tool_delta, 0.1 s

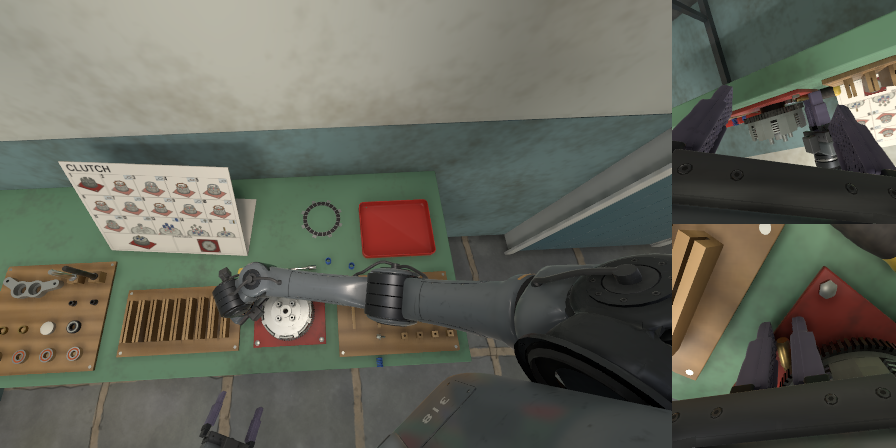R -225 886 91, 0 100 0, 67 0 74, 18. L -240 874 -148, 17 49 85, -81 -43 40, 94. Base. Head -39 69. Camera 1666, 0 93 36, 100 0 0

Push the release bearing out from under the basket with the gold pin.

R499499492500500500501 L497505501499503507460 B500500500
